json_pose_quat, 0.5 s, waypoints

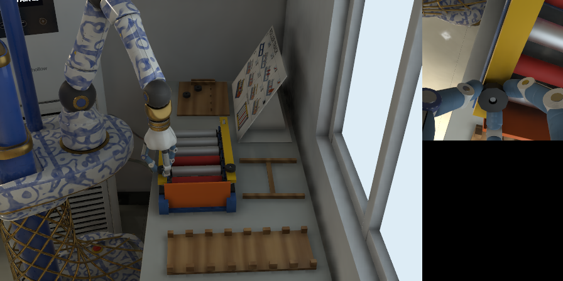R 197 -300 116, 0 0 -100, 78 -62 0, 26, tips 0 -20 147, 18 11 146, -17 12 147. Base. Camera -302 -1437 1071, 41 71 -57, 87 -50 0
{"arm": {"position": [0.197, -0.300, 0.116], "rotation": [0.002, 0.900, 0.435, 0.001], "gripper": 0.026, "thumb": [0.000, -0.020, 0.147], "index": [0.018, 0.011, 0.146], "middle": [-0.017, 0.012, 0.147]}, "base": [0.000, 0.000, 0.000]}

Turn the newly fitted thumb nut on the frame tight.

{"arm": {"position": [0.198, -0.298, 0.116], "rotation": [0.000, 0.996, -0.084, 0.003], "gripper": 0.011, "thumb": [0.000, -0.012, 0.143], "index": [0.009, 0.005, 0.142], "middle": [-0.007, 0.003, 0.141]}}
